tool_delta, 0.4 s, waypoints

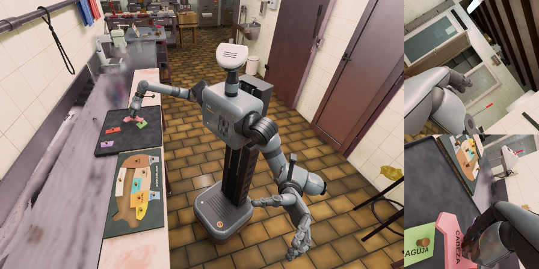R -491 772 1085, -49 87 -5, 0 -5 -100, 6, tips 16 35 124, 24 57 126, 6 58 124, -13 42 57. L 161 438 189, -88 -17 -44, -46 12 88, 96, tips 17 13 122, 29 -106 123, 6 -107 125, -18 -107 121. Base. Camera 874, -1 66 75, 100 1 0

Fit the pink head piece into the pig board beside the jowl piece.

R502601504504499507494t502514496i499491497m500495498r500500500 L500500500500500500500 B500500500
